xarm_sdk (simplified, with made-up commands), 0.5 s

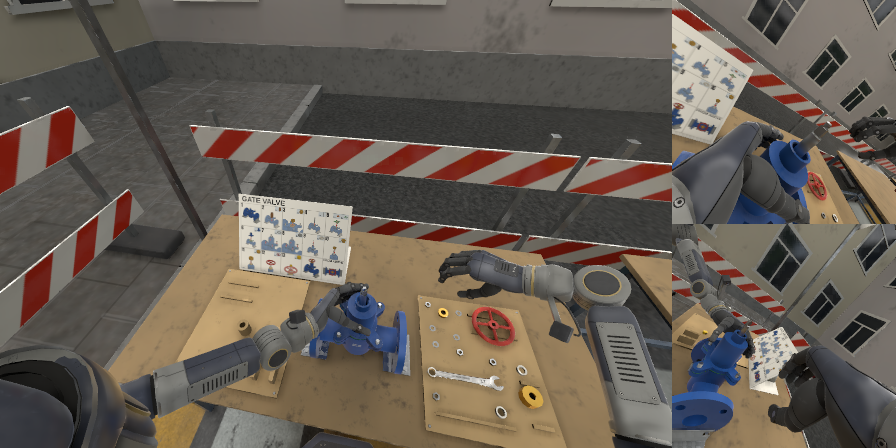R 475 -201 1049, 18 42 -89, 34 82 46, 40, tips 15 19 125, 21 74 126, 4 75 125, -12 75 122, -27 77 109. L 430 -7 965, 12 -96 -24, -99 -13 -1, 96, tips 15 12 123, 21 -105 124, 3 -106 126, -13 -107 122, -28 -104 102. Base. Camera 114 12 1566, 70 12 -70, 17 -99 0
right.set_servo_cartesian([475.3, -201.1, 1049.2, 152.9, 0.0, 157.4])
right.set_gripper_position(358)
right.move_thumb(15.2, 19.0, 124.5)
right.move_index(21.0, 74.2, 125.6)
right.move_middle(4.1, 74.8, 125.4)
right.move_ring(-12.4, 75.2, 121.8)
right.move_little(-27.5, 76.8, 109.0)
left.set_servo_cartesian([430.0, -6.8, 964.9, -178.5, -76.3, -84.3])
left.set_gripper_position(850)
left.move_thumb(15.1, 12.2, 122.8)
left.move_index(21.1, -105.5, 123.9)
left.move_middle(3.4, -106.2, 125.7)
left.move_ring(-12.5, -106.9, 121.9)
left.move_little(-27.7, -104.4, 102.1)
base.move(0.0, 0.0, 0.0)

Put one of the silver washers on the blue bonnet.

right.set_servo_cartesian([475.2, -200.2, 1049.5, 152.9, 0.1, 157.4])
right.set_gripper_position(356)
right.move_thumb(15.1, 18.7, 124.8)
right.move_index(21.0, 74.1, 125.7)
right.move_middle(4.0, 74.5, 124.9)
right.move_ring(-12.5, 75.3, 121.7)
right.move_little(-27.5, 77.0, 108.8)
left.set_servo_cartesian([421.8, 54.9, 980.6, -178.4, -76.4, -84.4])
left.move_thumb(14.9, 13.0, 122.7)
left.move_middle(3.5, -106.4, 125.6)
left.move_little(-27.6, -104.1, 102.2)
base.move(-0.1, -0.1, 0.0)
